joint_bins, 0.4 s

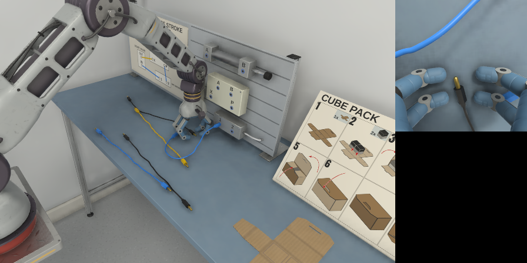R joints -3 46 87 -7 48 -156, 939 11 1, -1 -9 -100, -96 29 -2, 35, tips 18 -25 130, 18 26 131, -18 25 131, -18 -25 131. Torso joints 334. Base. Camera 333 -640 635, 57 59 -57, 74 -67 5

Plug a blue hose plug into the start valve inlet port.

130 111 146 138 112 156 69 128 128 128 128 128 128 128 128 128 128 128 128 128 128 128 128
